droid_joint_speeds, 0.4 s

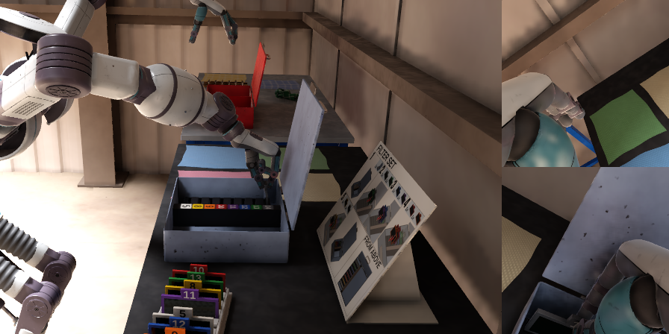R joints -16 137 42 104 -113 46 -100, 854 -248 953, 11 2 -99, 98 -14 11, 0, tips 22 48 153, 25 69 155, 9 55 79. L joints 21 131 40 103 111 -68 39, 686 307 1282, 0 0 -100, -100 0 0, 119, tips 21 13 152, 30 -130 154, 6 -130 154. Torso joints 304. Base. Camera 745 -1747 1535, 4 94 -34, 100 -3 3

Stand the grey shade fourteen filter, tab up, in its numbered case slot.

[-0.02, 0.00, -0.01, 0.00, -0.04, -0.01, 0.03, 1.00, 0.000, 0.000, 0.000, 0.000, 0.000, 0.000, 0.000, 0.000, 0.000, 0.00, 0.00, 0.00, 0.00, 0.00, 0.00, 0.00, 0.00, 0.000, 0.000, 0.000, 0.000, 0.000, 0.000, 0.000, 0.000, 0.000, 0.000, 0.000, 0.000, 0.000]
